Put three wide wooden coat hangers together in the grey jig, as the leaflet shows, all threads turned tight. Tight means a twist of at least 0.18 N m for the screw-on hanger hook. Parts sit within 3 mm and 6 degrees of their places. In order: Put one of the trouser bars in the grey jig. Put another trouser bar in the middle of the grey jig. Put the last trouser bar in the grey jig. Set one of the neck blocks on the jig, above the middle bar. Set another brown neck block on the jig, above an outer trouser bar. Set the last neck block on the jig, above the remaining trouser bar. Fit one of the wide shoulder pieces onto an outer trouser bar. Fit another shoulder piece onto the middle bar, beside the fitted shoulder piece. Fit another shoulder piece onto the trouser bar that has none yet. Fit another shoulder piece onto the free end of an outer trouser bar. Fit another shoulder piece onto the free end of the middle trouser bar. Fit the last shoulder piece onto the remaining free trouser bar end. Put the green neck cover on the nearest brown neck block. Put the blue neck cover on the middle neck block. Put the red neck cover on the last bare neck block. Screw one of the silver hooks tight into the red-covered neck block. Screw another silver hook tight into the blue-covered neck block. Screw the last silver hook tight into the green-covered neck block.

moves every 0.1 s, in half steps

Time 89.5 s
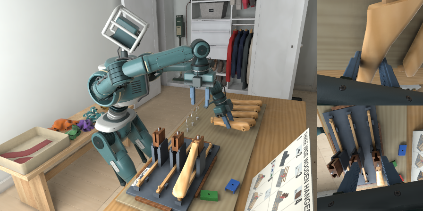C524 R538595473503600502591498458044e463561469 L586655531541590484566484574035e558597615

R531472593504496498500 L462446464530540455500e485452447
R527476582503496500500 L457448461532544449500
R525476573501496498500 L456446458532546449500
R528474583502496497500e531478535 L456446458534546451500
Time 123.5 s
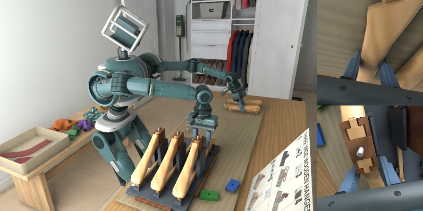C524 R538638464500600500411500546040e465571465 L624666596536592486547495588035e554607659

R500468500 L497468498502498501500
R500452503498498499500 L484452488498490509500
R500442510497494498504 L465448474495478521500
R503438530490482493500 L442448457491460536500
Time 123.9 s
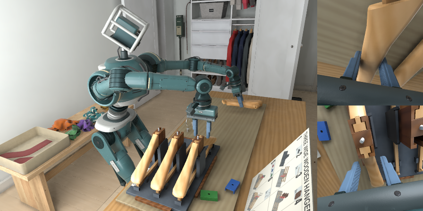C524 R538629464501600499410501544041e463567466 L621657594530595487540500592035e554604658

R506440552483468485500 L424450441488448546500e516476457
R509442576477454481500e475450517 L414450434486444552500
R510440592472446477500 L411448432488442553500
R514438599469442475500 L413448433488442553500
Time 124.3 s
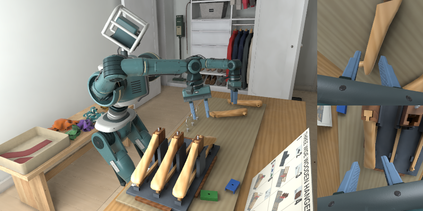C524 R540614482520596483403522506044e458557469 L601645579497598483491517598034e558600649

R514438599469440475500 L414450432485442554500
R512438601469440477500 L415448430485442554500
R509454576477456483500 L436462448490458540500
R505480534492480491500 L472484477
